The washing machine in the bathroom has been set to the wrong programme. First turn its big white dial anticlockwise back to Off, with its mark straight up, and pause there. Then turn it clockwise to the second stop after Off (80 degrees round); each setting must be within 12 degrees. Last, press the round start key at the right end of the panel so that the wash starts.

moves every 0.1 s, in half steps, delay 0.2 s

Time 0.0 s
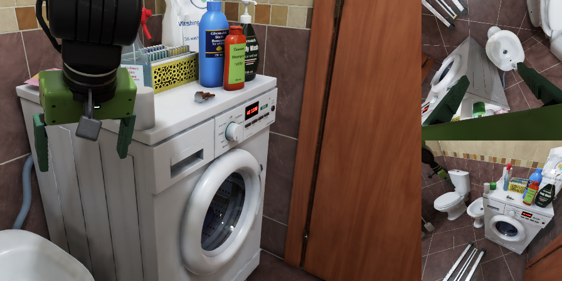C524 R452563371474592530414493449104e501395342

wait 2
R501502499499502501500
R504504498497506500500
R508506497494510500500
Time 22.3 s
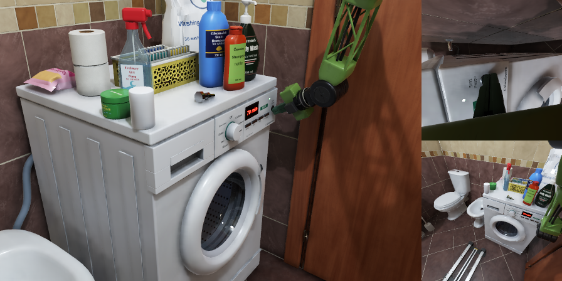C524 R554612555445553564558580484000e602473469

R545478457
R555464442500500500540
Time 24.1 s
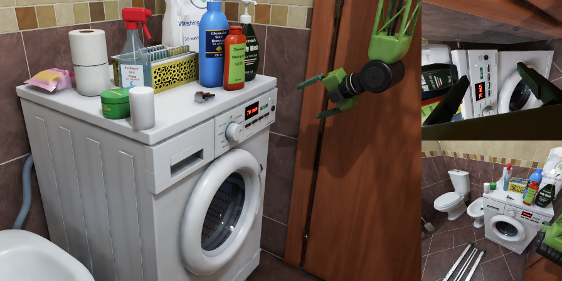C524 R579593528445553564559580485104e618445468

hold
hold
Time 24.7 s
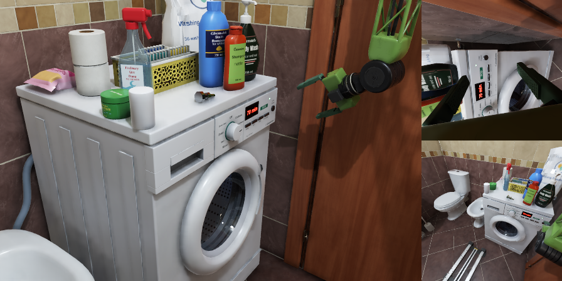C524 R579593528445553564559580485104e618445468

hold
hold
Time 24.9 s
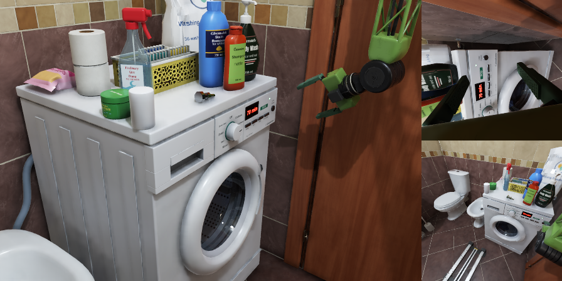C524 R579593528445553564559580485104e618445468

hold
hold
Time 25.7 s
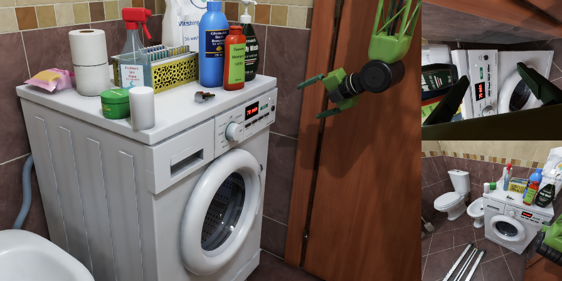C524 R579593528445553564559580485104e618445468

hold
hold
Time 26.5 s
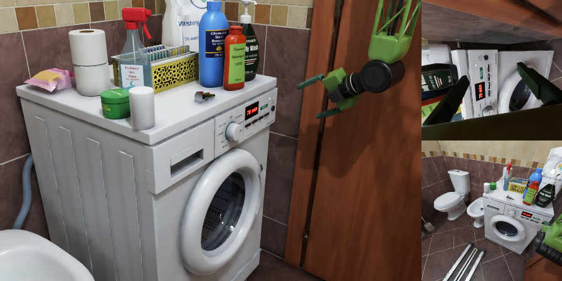C524 R579593528445553564559580485104e618445468

done
